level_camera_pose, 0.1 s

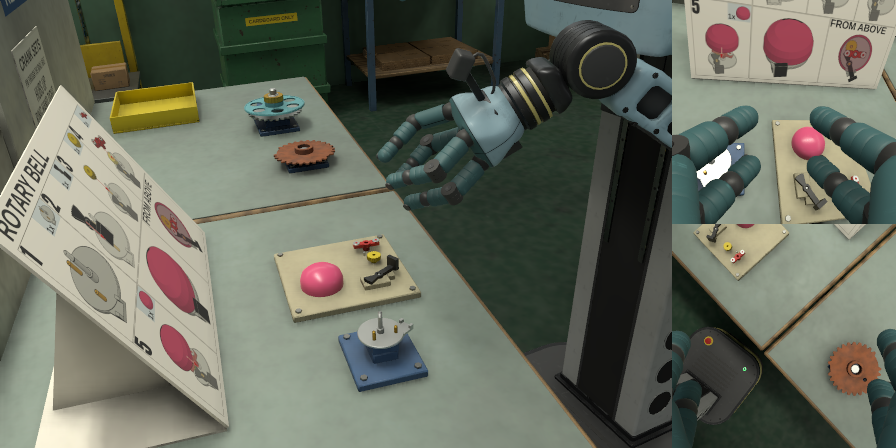R 28 144 1013, -21 90 -38, -88 0 48, 112, tips 19 -66 131, 19 66 131, -19 66 131, -19 -66 131. L 55 284 613, -85 53 1, -12 -21 97, 31, tips 19 23 131, 19 -24 132, -19 -24 132, -19 24 132. Base. Camera 480, -3 48 87, 100 6 0
R507536503479590462412500548112t500500500i500500500m500500500r500500500 L514571403415553501488479597031t500500500i500500500m500500500r500500500 B500500500

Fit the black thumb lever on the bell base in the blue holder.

L512571408417556495481480596022t500493498i500507498m500507498r500493498
